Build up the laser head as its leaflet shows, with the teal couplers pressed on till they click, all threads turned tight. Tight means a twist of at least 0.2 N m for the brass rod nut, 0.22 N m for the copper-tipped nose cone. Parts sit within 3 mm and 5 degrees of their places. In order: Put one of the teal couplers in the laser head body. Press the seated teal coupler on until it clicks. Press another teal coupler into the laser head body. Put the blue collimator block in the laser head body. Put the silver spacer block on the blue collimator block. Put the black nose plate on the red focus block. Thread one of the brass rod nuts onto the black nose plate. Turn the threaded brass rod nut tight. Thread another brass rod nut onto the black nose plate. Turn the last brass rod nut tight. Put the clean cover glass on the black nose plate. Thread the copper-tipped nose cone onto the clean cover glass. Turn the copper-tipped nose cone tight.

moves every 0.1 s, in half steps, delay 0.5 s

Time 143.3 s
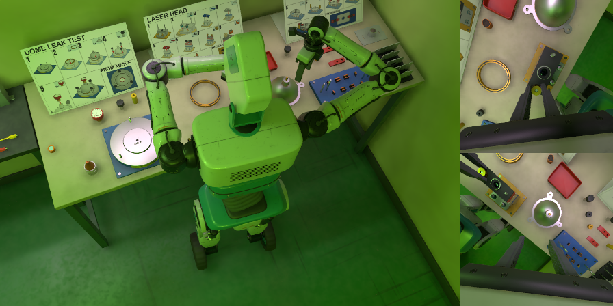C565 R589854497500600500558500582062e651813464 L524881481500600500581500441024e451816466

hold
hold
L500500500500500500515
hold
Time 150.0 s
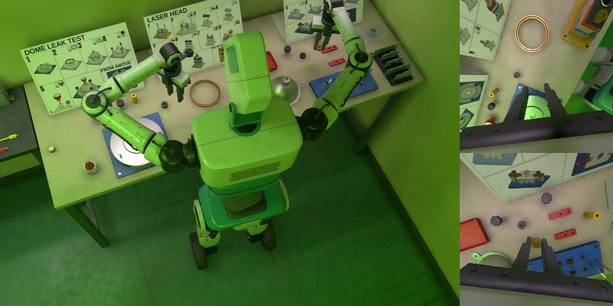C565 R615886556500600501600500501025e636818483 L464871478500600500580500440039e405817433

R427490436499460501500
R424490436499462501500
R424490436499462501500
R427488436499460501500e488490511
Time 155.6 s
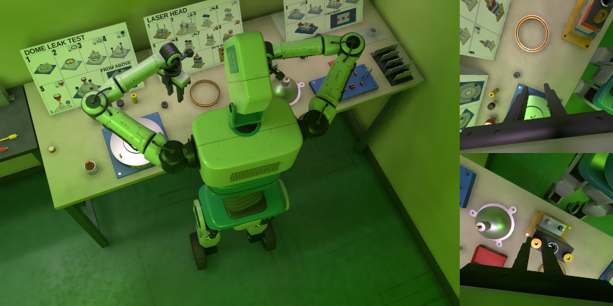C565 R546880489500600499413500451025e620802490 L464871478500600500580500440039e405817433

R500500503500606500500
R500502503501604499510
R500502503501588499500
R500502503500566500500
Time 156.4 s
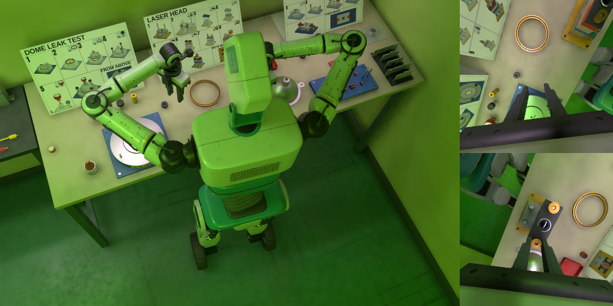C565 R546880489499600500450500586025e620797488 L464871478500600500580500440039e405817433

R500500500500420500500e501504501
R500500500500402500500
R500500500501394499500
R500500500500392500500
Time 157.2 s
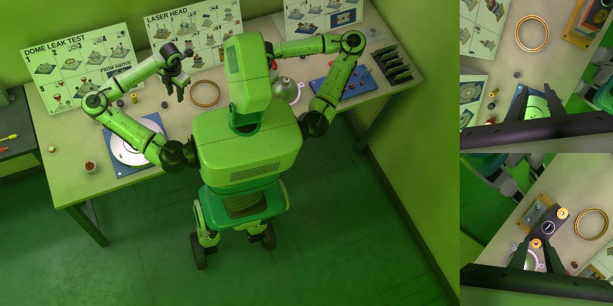C565 R546880489500600499409500542035e620799489 L464871478500600500580500440039e405817433

R500500500500394500500
R500500500500392500500
R501500501500392500500e500510503
R501500501500392500500
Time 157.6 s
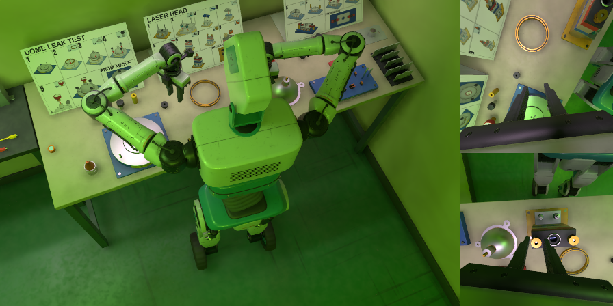C565 R546880489500600499407500462035e620802490 L464871478500600500580500440039e405817433

R500500500500392500500
R501502499500392500500e503506500
R500500500500394500500
R500500500500394500500
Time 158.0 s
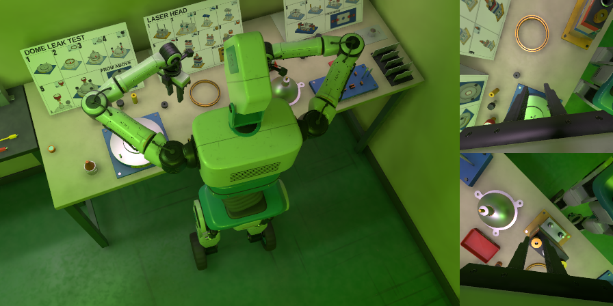C565 R546880490501600500463500407035e620804491 L464871478500600500580500440039e405817433

R500500500500392500500
R500500500500392500500
R500500500500392500500e500504500
R500500500500392500500
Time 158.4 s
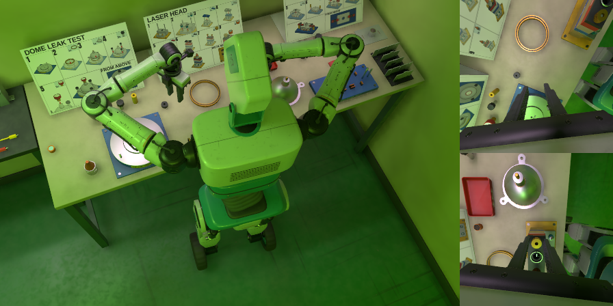C565 R546880489500600501542500409035e621806491 L464871478500600500580500440039e405817433

R500500500500394500500
R500500500501394499500
R499500501501392499500e497504503
R500500500500392500500
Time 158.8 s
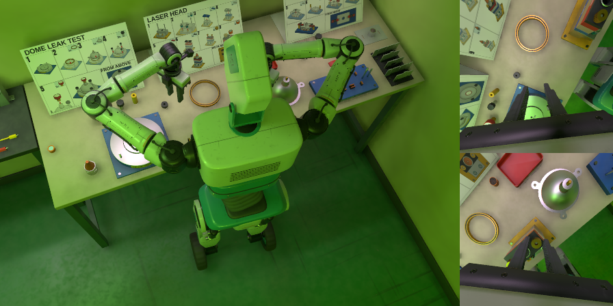C565 R546880490500600501598500479035e621809491 L464871478500600500580500440039e405817433

R500500500500392500500
R500500500500396500478
R500500500501412499500e496500501
R500500500501432499500
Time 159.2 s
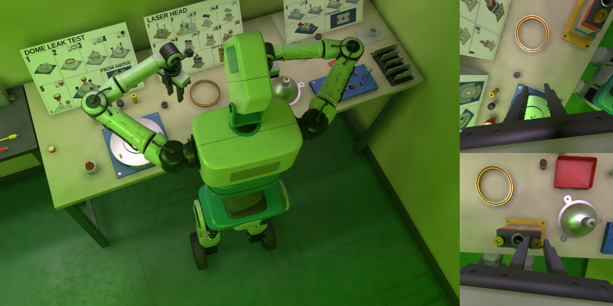C565 R546880490499600501588500547035e621810491 L464871478500600500580500440039e405817433

R499502499500462500500
R501504501499488499500
hold
hold
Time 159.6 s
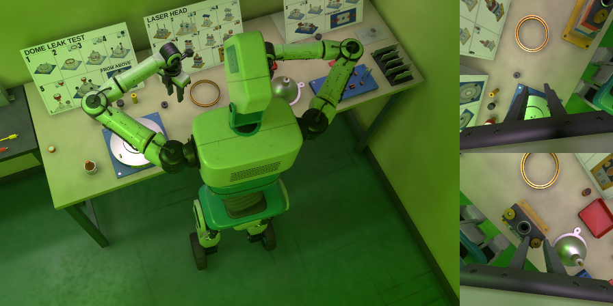C565 R546880490499600500532500595034e622812492 L464871478500600500580500440039e405817433

R501504501500528500500
R501504501500558500500
R501504501500582500500
R501504501500600500500e499492499
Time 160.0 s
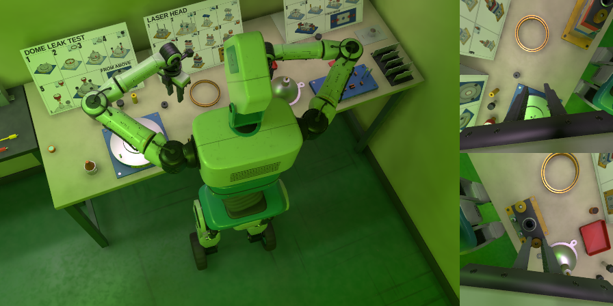C565 R546880489500600500515500599025e621812492 L464871478500600500580500440039e405817433

R501504501500608500500
R500504500500610500500
R500504500500610500500e499490499
R500502500500610500500
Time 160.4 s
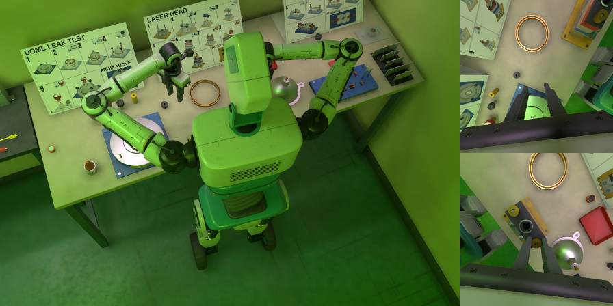C565 R546880489500600500549500587025e621812492 L464871478500600500580500440039e405817433

R500502500500612500500
R500502500500610500500e499488499
R500502500500608500500
R500502500500608500500
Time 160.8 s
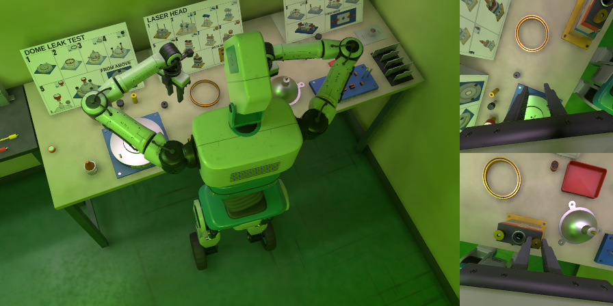C565 R546880489500600500597500525025e621810492 L464871478500600500580500440039e405817433

R500502500500608500500
R500502500500608500500e500488497
R500502500500608500500
R499502501500608500500
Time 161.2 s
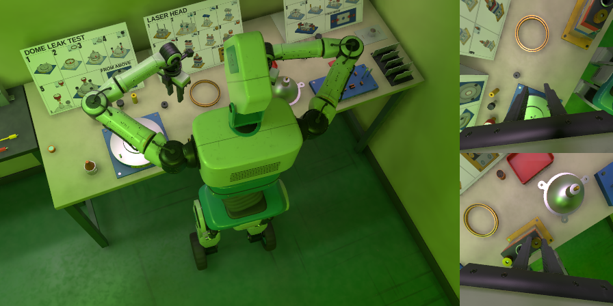C565 R546880489500600500584500446025e621808491 L464871478500600500580500440039e405817433

R499502501501608501500e500488497
R499502501501608501500
R501502501500608500500
R501502501500608500500e502488496
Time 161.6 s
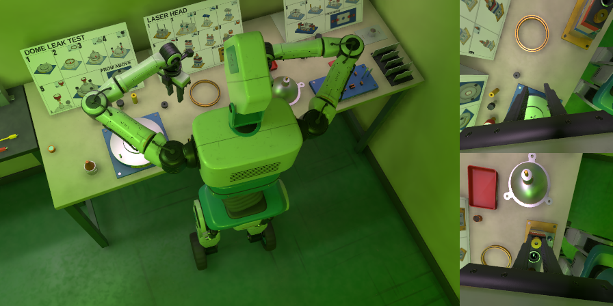C565 R546880489501600500518500402025e621806491 L464871478500600500580500440039e405817433

R500502503500608500500
R500502503500608500500
R500502503500608500500
R500502503500608500500e499484496
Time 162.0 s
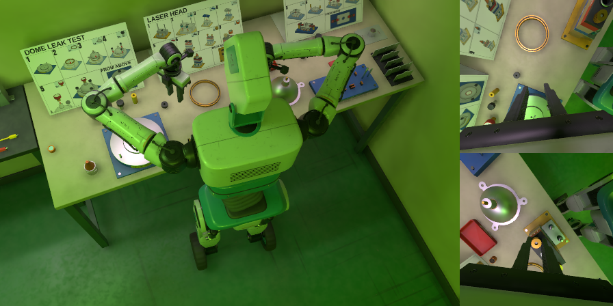C565 R546880489500600500441500420025e621804490 L464871478500600500580500440039e405817433

R501502501500608500500
R501502501501608499500
R501502501500608500500
R501502501500604500510e496484496
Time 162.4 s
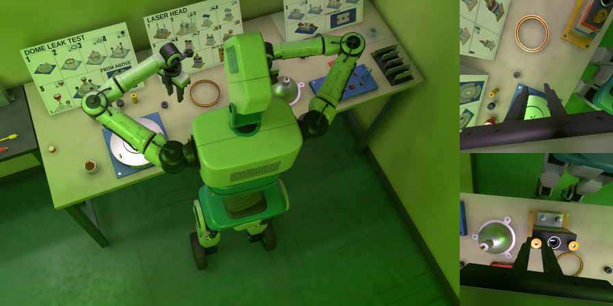C565 R546880489500600499400500498025e620802490 L464871478500600500580500440039e405817433

R501502501500590500500
R501502501501568499500
R501502501500538500500
R501502501500508500500
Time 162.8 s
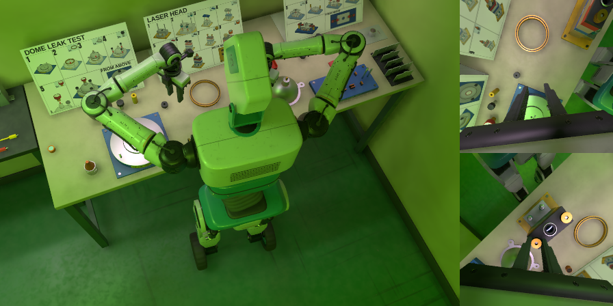C565 R546880489500600500423500564025e620799489 L464871478500600500580500440039e405817433

R500500500500474500500
R499498499500444500500
R499500501500420500500
R501500501501402499500
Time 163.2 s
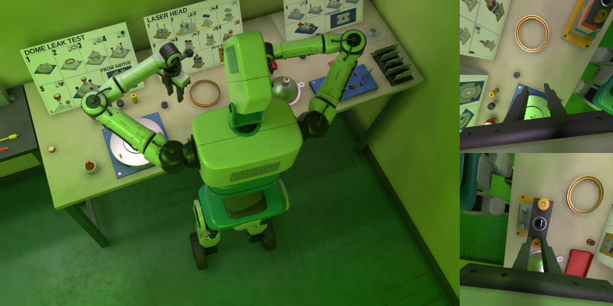C565 R546880489499600500465500594035e620797488 L464871478500600500580500440039e405817433

R500500500501394499500e500506503
R499500499500392500500
R500500500500392500500
R501500501500392500500
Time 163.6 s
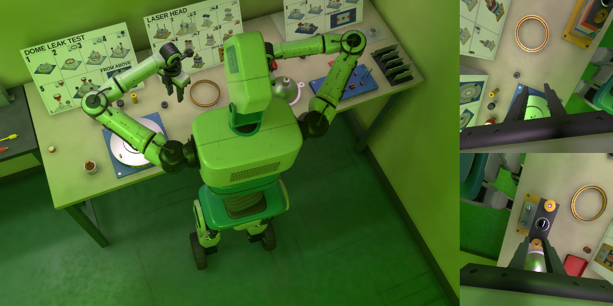C565 R546880489500600500433500574035e620798489 L464871478500600500580500440039e405817433

R500500500500392500500e500508503
R500500500500394500500
R500500500500394500500
R500500500500392500500
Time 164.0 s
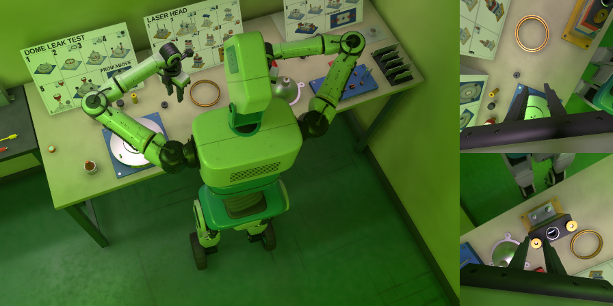C565 R546880489500600500400500503035e620801490 L464871478500600500580500440039e405817433

R500500500500392500500e501506501
R500500500500392500500
R500500500500392500500
R500502500500394500500
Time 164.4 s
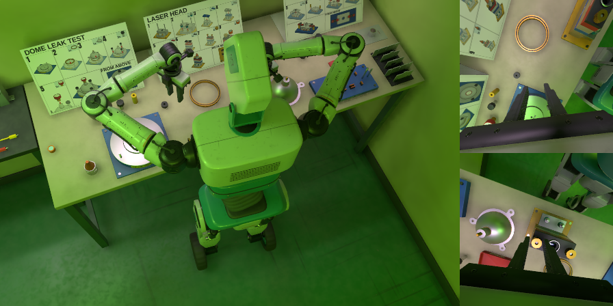C565 R546880490500600500429500430035e621804490 L464871478500600500580500440039e405817433

R500500500500394500500e503506500
R500500500500392500500
R500500500500392500500
R500500500500392500500e501510501
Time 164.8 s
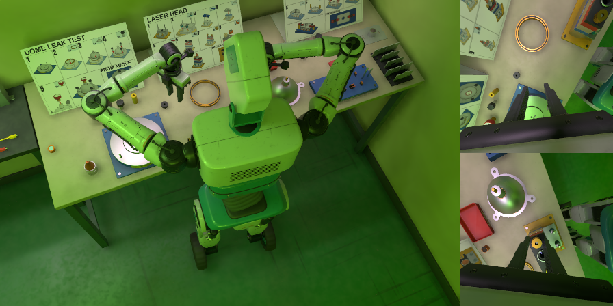C565 R546880489500600500503500400035e621806491 L464871478500600500580500440039e405817433

R500500500500392500500
R500500500500392500500
R500500500500394500500e496504501
R500500500501394499500
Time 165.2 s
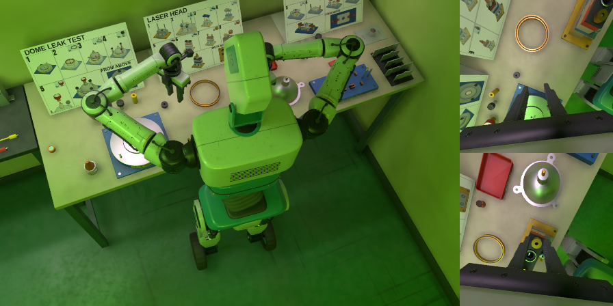C565 R546880490500600500574500433035e621808491 L464871478500600500580500440039e405817433

R500500500501392499500
R500502500500392500500
R500500500500392500500e496504501
R500500500500396500479
